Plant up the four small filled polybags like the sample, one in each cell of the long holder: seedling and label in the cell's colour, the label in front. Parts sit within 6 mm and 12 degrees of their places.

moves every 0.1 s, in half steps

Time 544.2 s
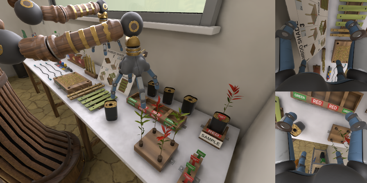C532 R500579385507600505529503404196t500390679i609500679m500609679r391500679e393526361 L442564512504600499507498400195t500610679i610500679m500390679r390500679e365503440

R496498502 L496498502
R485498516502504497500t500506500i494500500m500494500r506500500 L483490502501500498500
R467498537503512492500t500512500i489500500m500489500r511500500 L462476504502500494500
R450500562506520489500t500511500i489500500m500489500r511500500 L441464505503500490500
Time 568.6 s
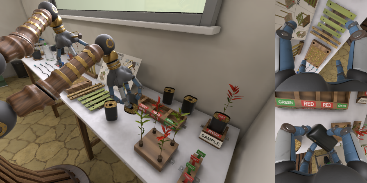C532 R491595387535593494500494400087t500443678i540499678m499549677r464500677e407558312 L404568461524595522550508414195t500610679i610500679m500390679r390500679e382534347

R455540450498534489500
R457550454498534489500
R460558460500534487500
R469564471500532487500
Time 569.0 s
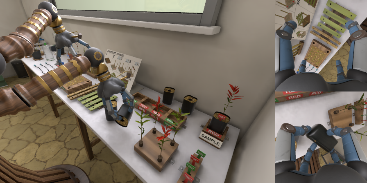C532 R482607378541590485474495404087t500443678i540499678m499549677r464500677e389556309 L404568461524595522550508414195t500610679i610500679m500390679r390500679e382534347

R476566482501528488500
R487558490500520493500
R494548495501510496500
R497536498
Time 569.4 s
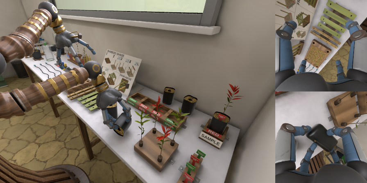C532 R481619376543588480462497408087t500443678i540499678m499549677r464500677e386555308 L404568462524595522550508414195t500610679i610500679m500390679r390500679e382534347

R496524499
R497512500
R497502500
hold
hold
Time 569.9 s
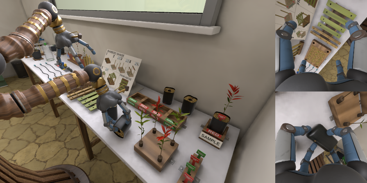C532 R481622376543588480462497408086t500443678i540499678m499549677r464500677e385555308 L404568461524595522550508414195t500610679i610500679m500390679r390500679e382534347

hold
R498502499
R498506499
R498508499
R498508499
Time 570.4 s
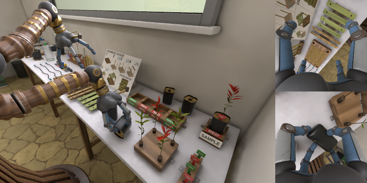C532 R481623376543588480462497408086t500443678i540499678m499549677r464500677e386555308 L404568461524595522550508414195t500610679i610500679m500390679r390500679e382534347

R497506500
R497504500
hold
hold
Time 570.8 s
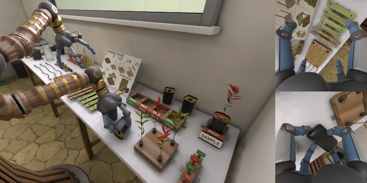C532 R481625376543588480462497408086t500443678i540499678m499549677r464500677e386555308 L404568461524595522550508414195t500610679i610500679m500390679r390500679e382534347

R498498499
Rt499509498i488498496m498490497r513501495
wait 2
Rt500504499i494499498m499495499r507500498
Rt500499500i499500500m501500500r501500500
Ri501500500m501501500r499500500
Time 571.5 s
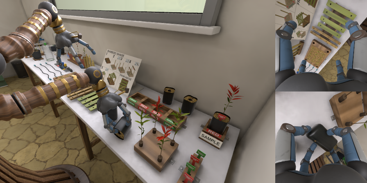C532 R481625376543588480462498408089t500442678i541499678m498550678r464500678e386555308 L404568461524595522550508414195t500610679i610500679m500390679r390500679e382534347

Rt500498500i502500500m501501500r498500500
Rt500498500i502500500m500502500
Rt500497500i503500500m500502500r498500500
Rt500492500i513500500m501509500r486500500
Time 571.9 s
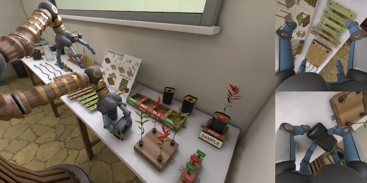C532 R481625376543588480462498408094t500439678i544499678m499552678r461500678e386555308 L404568461524595522550508414195t500610679i610500679m500390679r390500679e382534347

R498500499t500487501i523500501m501515501r475500501
Rt500487501i523500501m501516501r473500501
Rt500493500r481500501
Rt500499500r490500500
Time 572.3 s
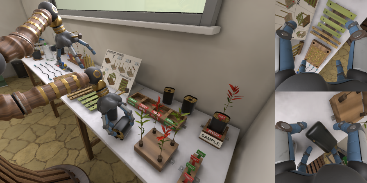C532 R481625376543588480462498408123t500426679i568499679m500568679r433500679e386555308 L404568461524595522550508414195t500610679i610500679m500390679r390500679e382534347

Rt500503500
Rt500504500
hold
Rt500502500
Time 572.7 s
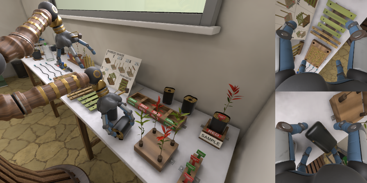C532 R481625376543588480462498408120t500429679i569499679m500569679r431500679e386555308 L404568461524595522550508414195t500610679i610500679m500390679r390500679e382534347

hold
hold
R498494499 L498494499
R498482499e503484502 L498482499e500484503
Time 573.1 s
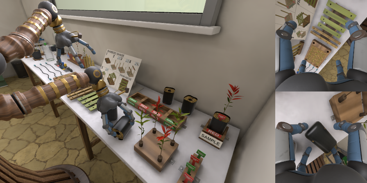C532 R481624376543588480462497408120t500430679i569499679m500569679r431500679e386555308 L404567461524595522550508414195t500610679i610500679m500390679r390500679e382534347

R497466500e503466502 L497468500e499466502
R497454500e503456502 L496454499e502456501
R498446499e503458502 L497446498e505456504
R498450499e503460502 L498450499e504458505
